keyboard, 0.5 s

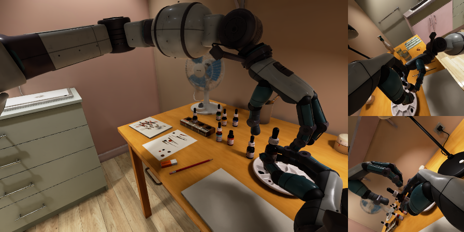R 225 265 315, -26 1 97, 97 -1 26, 19, tips 22 37 153, 34 77 154, 10 75 154. L 220 205 322, 0 100 0, -68 0 73, 66, tips 21 -15 153, 33 -101 155, 9 -102 154. Base. Camera 410, -3 40 91, 100 7 0

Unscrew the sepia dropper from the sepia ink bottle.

R> x15 L> f9 w1 x36 thumb 0 -13 0 index 0 17 0 middle 0 17 0
